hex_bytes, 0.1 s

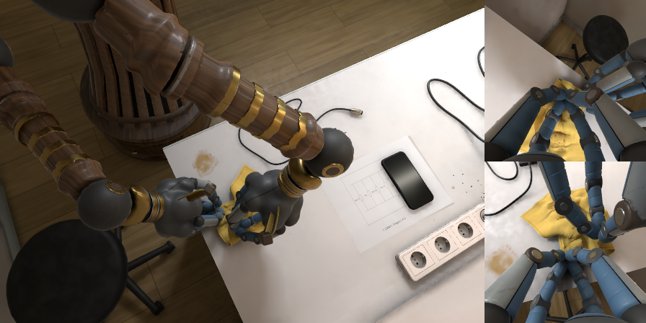R -30 723 128, 59 80 13, -39 42 -82, 11, tips 0 -14 179, 14 0 179, 2 17 180, -13 5 178. L 33 685 84, -47 82 -32, -80 -55 -24, 3, tips 0 11 179, 12 2 179, -1 -11 178, -11 0 178. Camera 1496, 5 94 33, 100 -6 0

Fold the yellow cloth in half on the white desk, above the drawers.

7DD7FB7FC8077F17DCDE280080080080080080080080080080080080082983B804808816729FFF800800800800800800800800800800800800
